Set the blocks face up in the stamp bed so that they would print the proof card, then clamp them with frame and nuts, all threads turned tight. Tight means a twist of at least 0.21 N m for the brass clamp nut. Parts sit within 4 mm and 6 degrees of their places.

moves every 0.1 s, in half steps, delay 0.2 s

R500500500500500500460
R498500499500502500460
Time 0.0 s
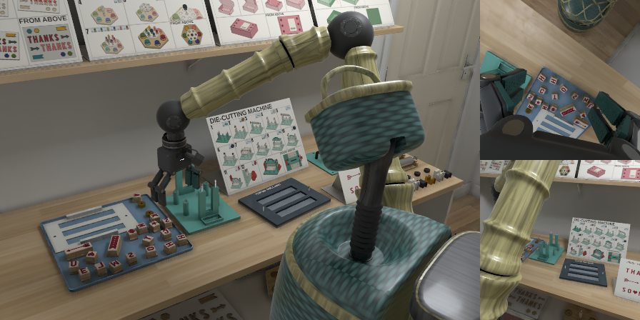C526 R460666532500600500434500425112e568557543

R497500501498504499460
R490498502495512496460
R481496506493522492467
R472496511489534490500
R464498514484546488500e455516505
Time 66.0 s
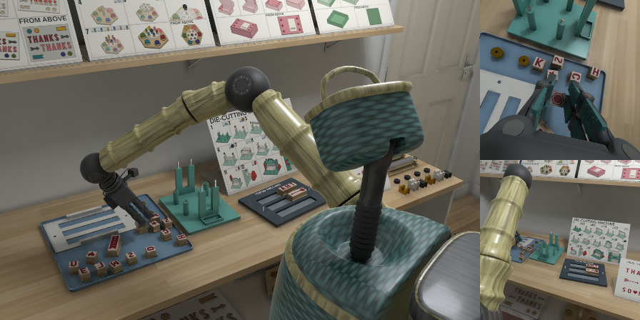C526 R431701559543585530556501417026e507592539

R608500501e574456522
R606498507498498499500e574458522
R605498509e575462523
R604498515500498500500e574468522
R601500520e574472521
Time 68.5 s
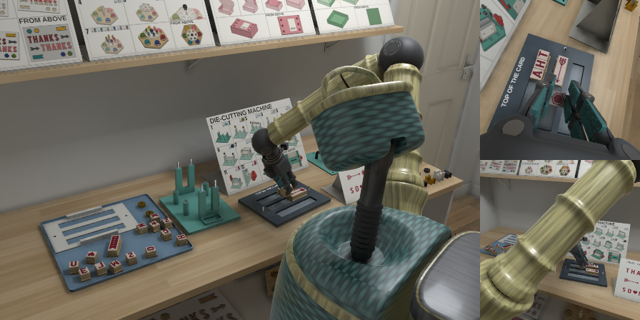C526 R548702616541585533564500423026e609575564

R501506503
R498502499500498500500
hold
hold
hold
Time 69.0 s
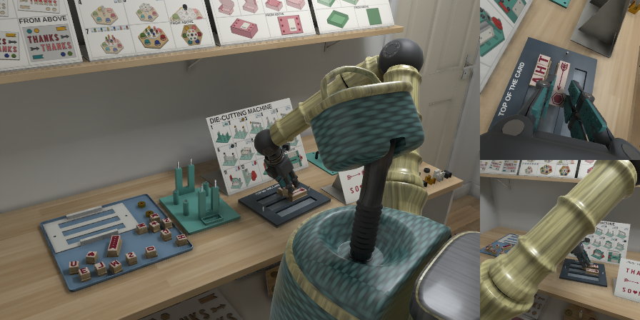C526 R549704619541585534565500424026e610576565

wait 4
R499498497
hold
hold
hold
R500506500506500505500
R501514498511500510500
R502518496513500511500
R502522496514500511500
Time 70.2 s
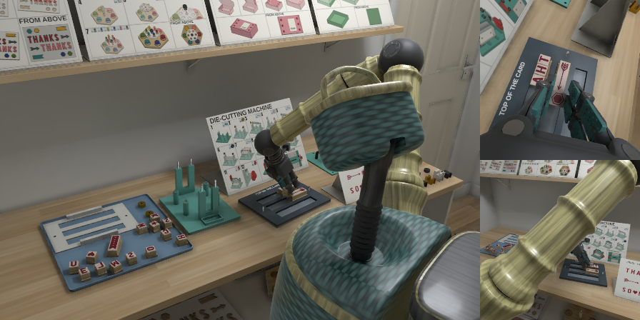C526 R549705619540585536565502424026e611576565

R502522496511500510500
R504518497505498507500e513510506
R506512496e511508505
R506506496500500500500e503504504
R501504498493500492500e488506507
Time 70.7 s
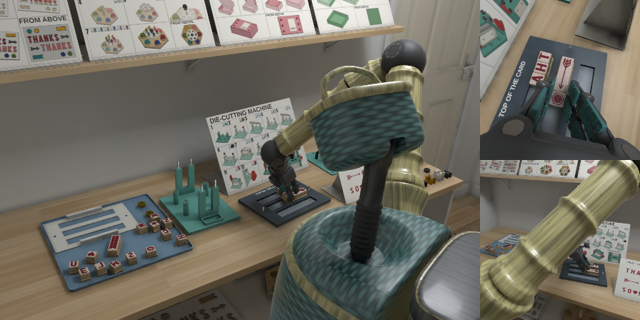C526 R550710618532584544564515425026e613577565

R496508503485500486500
R496510505483500485500
R497508505487500489500
R499502502494500495500
hold
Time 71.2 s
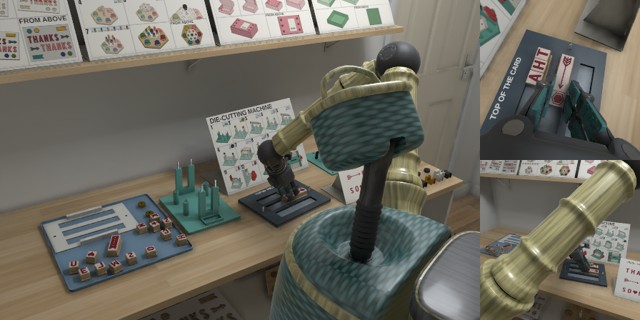C526 R550712619538585537565504424026e609579568

hold
R500502500499500497510
hold
R500500500500500500500
R500498500
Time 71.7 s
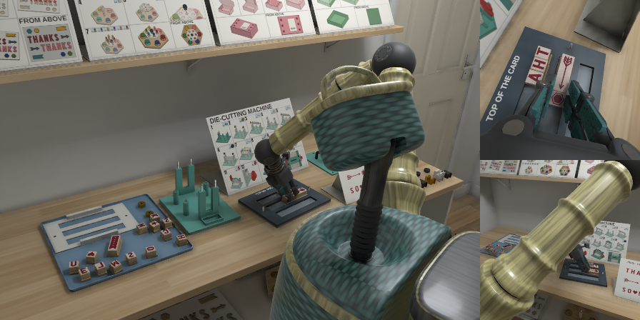C526 R550713619541585534565500424031e607579569

hold
hold
R498490499
R499478497
R498458495e517484484
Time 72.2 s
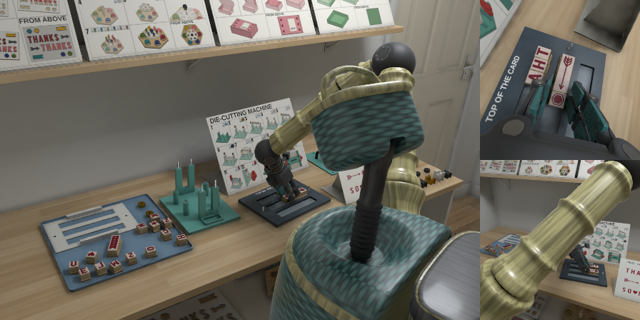C526 R550713619540585534565500424036e607579569

R491446491500498500500e519480480
R473458478500494500500e500480482
R456478463501490498500e476482486
R437490447501486498500e456484490
R421496435500482500500e442484492
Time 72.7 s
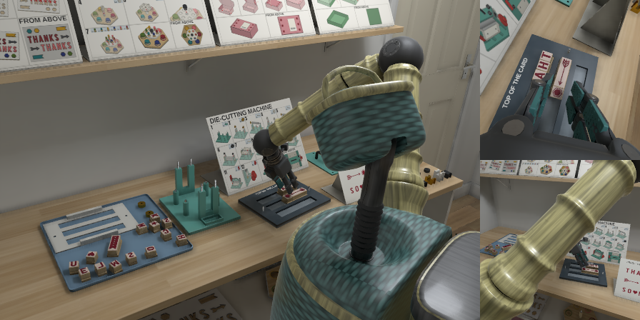C526 R546703616539585536567501426036e609575564

R415498432500482500500e434486494
R411500432498482499500e429488494
R410502434497482501500e428490492
R407502435499480502500e426490488
R406500437499480502500e425492486
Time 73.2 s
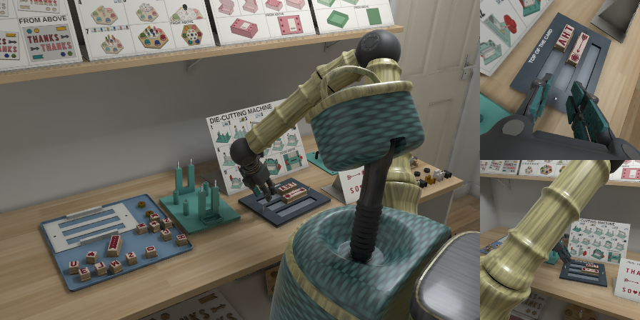C526 R524702599534584542578500438036e593570562

R407500439500482500500e427496487
R406500441499480502500e426498484
R405500443499480502500e426500484
R405498445499482502500e424504483
R401500447499482502500e425506481
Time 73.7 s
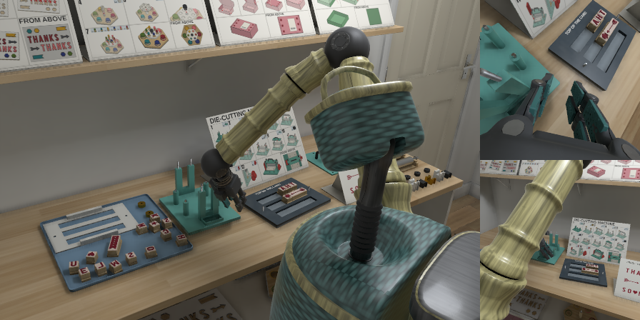C526 R498702582525584547588500453036e571568557

R400502449497480501500e426508479
R397500450500480500500e426510478
R398498453500480500500e429512477
R398500455499480502500e431514478
R396500458499480502500e433516478
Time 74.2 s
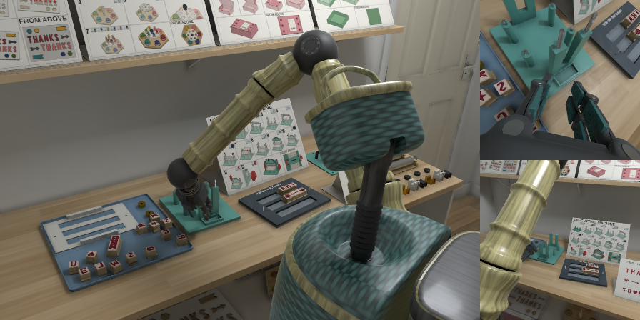C526 R471702567517584551595500470036e550570552

R395500460499480502500e434520477
R392500461499480502500e434522475
R394500462501480503500e436526476
R395500464501480503500e438528477
R392500465499480502500e436530476
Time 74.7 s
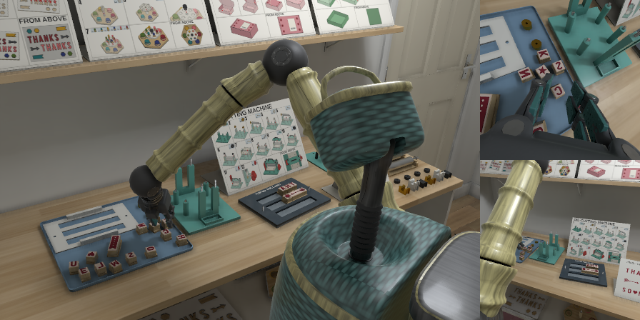C526 R442702556507585553599499487036e530575545

R395500469500482500500e440532477
R400502473502482501500e443534479
R421506479501486503500
R446510487499490502500
R470510494
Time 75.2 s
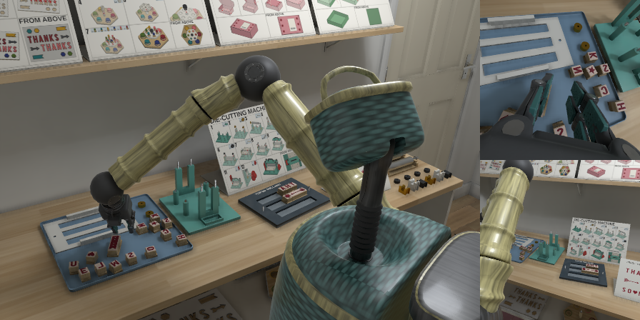C526 R415702547498585553600499504036e513584538

R487510498
R497508501501498503500
hold
R501500503
hold
